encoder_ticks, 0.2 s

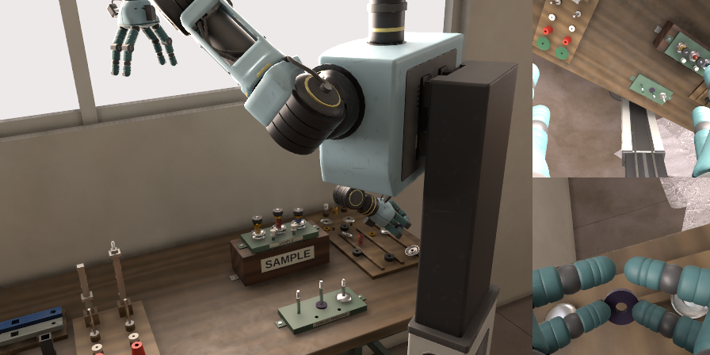R joints 54 52 -125 97 60 -92 -64, 163 -428 81, -47 -68 -56, -73 66 -18, 4, tips 19 -11 107, 19 10 106, -19 15 109, -19 -15 110. L joints 131 5 -128 43 -40 101 -62, 559 115 606, 0 0 -100, 0 -100 0, 112, tips 19 66 131, 19 -66 131, -19 -66 131, -19 66 131. Torso joints 832. Base. Camera -323 847 777, 57 -73 -37, -80 -59 -5
2664,2643,630,3154,2727,1006,1320,4,19,-11,107,19,10,106,-19,15,109,-19,-15,110,3540,2108,587,2537,1596,3198,1345,112,19,66,131,19,-66,131,-19,-66,131,-19,66,131,832,0,0,2048

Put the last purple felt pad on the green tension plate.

2676,2653,632,3182,2729,987,1328,4,19,-11,107,19,9,106,-19,8,104,-19,-8,105,3541,2108,587,2538,1596,3198,1345,112,19,66,131,19,-66,131,-19,-66,131,-19,66,131,832,0,0,2048
